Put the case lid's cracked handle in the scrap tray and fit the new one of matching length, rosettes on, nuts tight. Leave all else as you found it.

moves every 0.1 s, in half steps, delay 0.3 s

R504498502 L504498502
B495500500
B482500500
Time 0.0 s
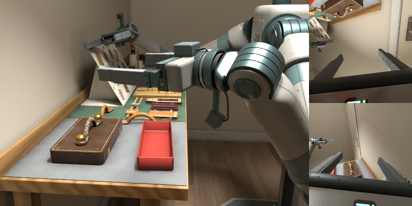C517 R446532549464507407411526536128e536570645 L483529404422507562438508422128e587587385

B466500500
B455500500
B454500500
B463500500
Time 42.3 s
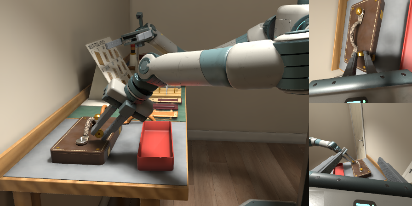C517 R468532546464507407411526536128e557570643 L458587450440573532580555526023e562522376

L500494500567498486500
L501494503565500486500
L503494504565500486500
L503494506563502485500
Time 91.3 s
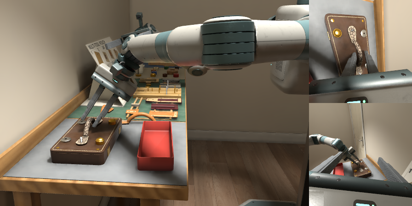C517 R467532547464507407411526536128e557569643 L447586470444583500418444507030e535518401

hold
hold
L502498501
hold
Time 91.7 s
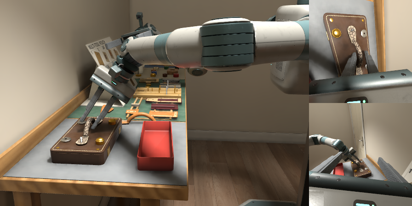C517 R468532547464507407411526536128e557569643 L447586470444583500418444508014e535518402

hold
L502488501
L502476501
L502462501
L507454499
L528458495
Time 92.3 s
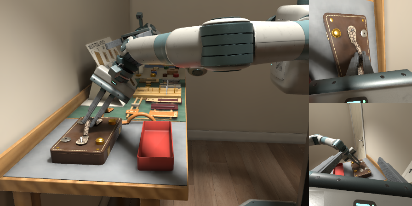C517 R468532547464507407411526536128e557569643 L447586470444583500417444508013e534518402

L554466489500498500500
L588478482
L612488475500496500500
L629494473e554494443
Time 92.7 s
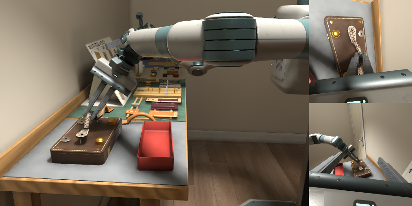C517 R467532547464507407411526536128e557569643 L448580469444583500418444507013e535516401

L637496470498496499500
L639498471498496499500
L640498470499496497500
L637504470501496498500
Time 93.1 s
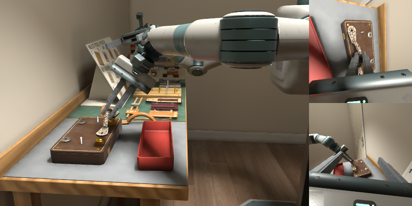C517 R468532546464507407410526536128e557570643 L467578465443582499418443506013e544515391

L627510472501496498500
L598522479e538510473
L566530488
L535526494499498497500
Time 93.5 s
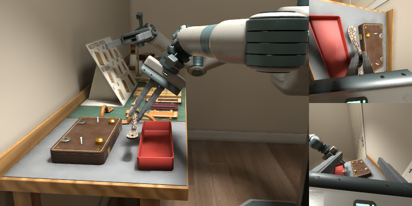C517 R468532547464507407411526536128e557570643 L488579460443582498418443504013e554516382

hold
hold
hold
hold
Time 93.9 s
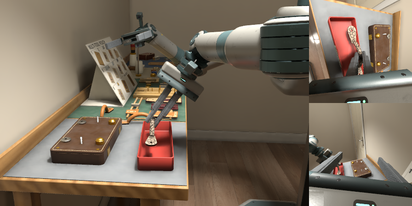C517 R468532547464507407411526536128e557570643 L495582459444583497417444504013e557517380

hold
L504514502
L504530502
L502552501
L502562501
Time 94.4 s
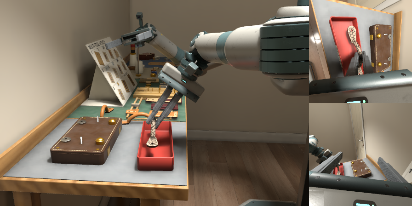C517 R468532546464507407411526536128e557570643 L496583459444583497417445503013e557517380

L503556499
L502540501
L502522501
hold
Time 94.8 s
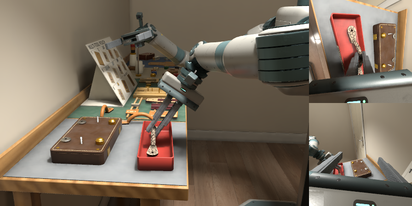C517 R467532547464507407411526536128e557570643 L496592459445583497417445503013e556522380

hold
hold
hold
hold
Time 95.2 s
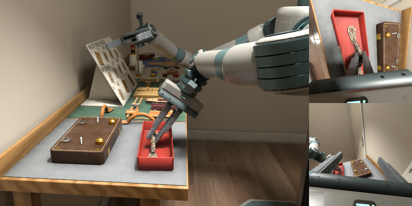C517 R468532547464507407411526536128e557570643 L496595459444583497417444504013e556523380

L504498502500500500519
hold
hold
hold
L503494499
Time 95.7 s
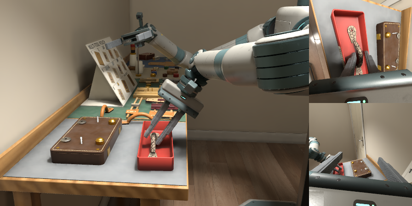C517 R468532547464507407411526536128e557570643 L496595459444583497417445504032e556523381

L504486500
L509474500
L512464502
L517452507496514498524
L520438518491542495500e526460482
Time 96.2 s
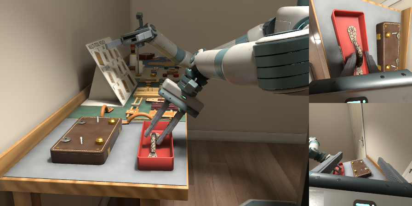C517 R468532547464507407411526536128e557570643 L496594459444583497417445504032e556523380

L517430544486570492500
L510430581483588493500
L497444617484594496500
L485462644484598500500
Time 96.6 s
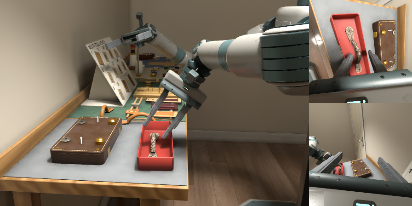C517 R467532547464507407411526536128e557570643 L498587460445584501417446514056e558520379

L475482657485598506500e419476569
L470496662488598509500e415478579
L470512655491598516500
L469528640493598521500
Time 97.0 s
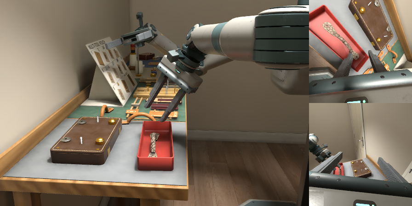C517 R468532547464507407411526536128e557569643 L498579477452586518434451557056e554514382

L471538614495590522500
L475542582497574521500
L484534550500552516500
L491522525
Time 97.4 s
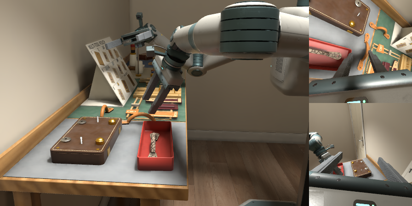C517 R467532547464507407411526536128e557570643 L493581500461584537475452584056e542511393

hold
hold
hold
hold
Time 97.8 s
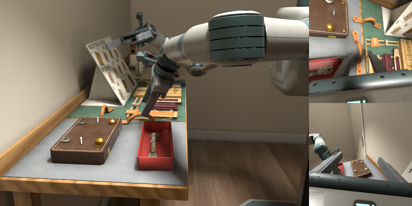C517 R467532547464507407411526536128e557570643 L490586509466582546503451587056e538515397

hold
L496514507499500502485
L491528516499502502477
L487542525e474522531
L483546527500502500496e472520535
